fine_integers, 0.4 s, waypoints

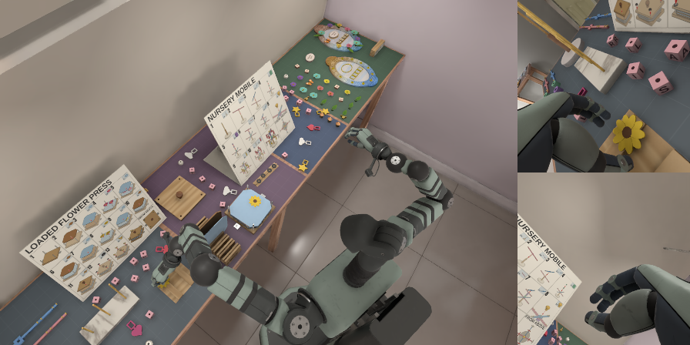R 420 -372 386, 71 0 -71, 71 0 71, 8, tips 12 29 104, 20 50 105, 5 49 105, -8 34 56. L 516 434 56, 3 -2 -100, 13 -99 3, 50, tips 13 -8 105, 20 -70 105, 5 -71 105, -8 -34 56. Base. Camera 29 432 1407, 40 -36 -84, -62 -78 4
42038,-37178,38576,17612,17551,7312,795,1231,2893,10444,2020,4957,10512,481,4938,10491,-828,3401,5555,51555,43428,5615,31102,2022,409,4972,1274,-820,10454,1983,-7048,10527,518,-7057,10546,-815,-3381,5569,0,0,0

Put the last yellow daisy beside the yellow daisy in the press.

42031,-37147,38601,17603,17552,7309,786,1249,2885,10450,2023,4907,10519,459,4899,10485,-826,3401,5565,51676,45112,4345,31145,3780,123,5007,1292,-843,10444,1981,-7009,10551,516,-7075,10549,-816,-3449,5567,-1,-8,0
